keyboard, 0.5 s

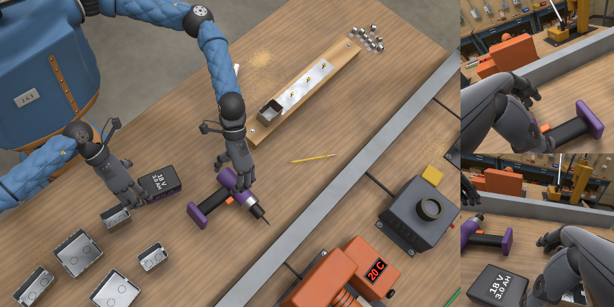R -148 1142 440, 38 91 18, 44 0 -90, 96, tips 16 -13 122, 29 106 123, 6 107 125, -18 107 121. L 104 1141 458, -27 93 -24, -65 1 76, 64, tips 17 -6 124, 27 -87 125, 6 -87 124, -16 -87 121. Camera 1295, 9 90 43, 100 -10 0

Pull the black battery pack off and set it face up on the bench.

R> a1 r1 s1 L> d2
